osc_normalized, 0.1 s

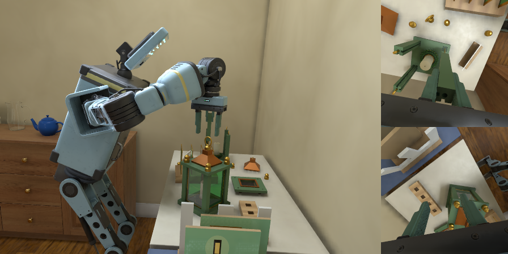R 476 -399 389, 0 0 -100, -93 36 -1, 56. L 514 330 275, 1 0 -100, -100 0 -1, 22. Base. Camera 439 -1313 622, -2 97 -24, 100 4 5

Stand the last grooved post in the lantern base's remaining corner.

[0.000, 0.000, 0.000, 0.000, 0.000, 0.000, -0.02, 0.000, 0.005, -0.117, 0.015, 0.001, -0.001, 0.99, 0.000, 0.000, 0.000]
